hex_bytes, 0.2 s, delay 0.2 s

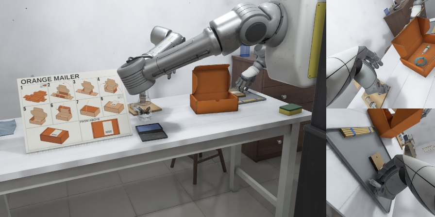R 476 488 1736, -18 93 32, -87 0 -50, 28, tips 15 26 134, 25 70 136, 7 70 136, -12 68 131. L 29 300 1400, 3 99 13, -19 14 -97, 59, tips 12 -13 134, 25 -88 135, 7 -88 135, -12 -89 131. Base. Camera 1263, -1 32 95, 100 3 0

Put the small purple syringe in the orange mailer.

7F67F28077DE8137EEC43800800800800800800800800800800800800800800800800800800704800800800800800800800800800800800800800800800
